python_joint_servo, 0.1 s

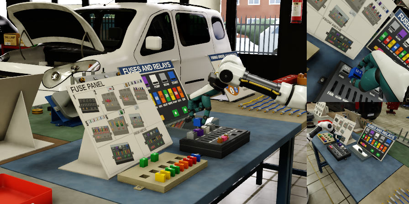R joints 31 38 76 22 -74 19, 547 -548 111, 0 0 -100, 88 -48 0, 12, tips 15 29 124, 15 66 125, 7 45 63, -10 42 56, -22 42 51. Torso joints 398. Base. Camera 590 918 457, 8 -98 -19, -100 -8 1
arm.servo_j([0.545, 0.659, 1.324, 0.377, -1.287, 0.336])
arm.gripper.move(0.012)
arm.move_thumb(0.015, 0.029, 0.124)
arm.move_index(0.015, 0.066, 0.125)
arm.move_middle(0.007, 0.045, 0.063)
arm.move_ring(-0.010, 0.042, 0.056)
arm.move_little(-0.022, 0.042, 0.051)
torso.move(0.398)
base.move(0.000, 0.000, 0.000)

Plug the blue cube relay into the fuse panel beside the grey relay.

arm.servo_j([0.515, 0.776, 1.262, 0.509, -1.215, 0.287])
arm.gripper.move(0.000)
arm.move_thumb(0.017, 0.050, 0.117)
arm.move_index(0.019, 0.045, 0.118)
arm.move_middle(0.007, 0.045, 0.062)
arm.move_little(-0.022, 0.042, 0.050)
